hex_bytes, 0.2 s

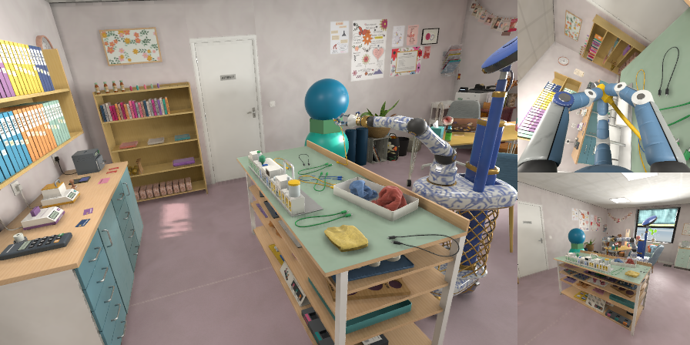R 529 417 1979, -73 5 68, 0 100 -6, 10, tips 0 -10 144, 14 2 146, -14 6 147. Base. Camera 1660, -3 36 93, 100 8 0

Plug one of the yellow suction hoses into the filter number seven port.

7CA53F7F696571B7C1FFF800800800800800800800800800800800800
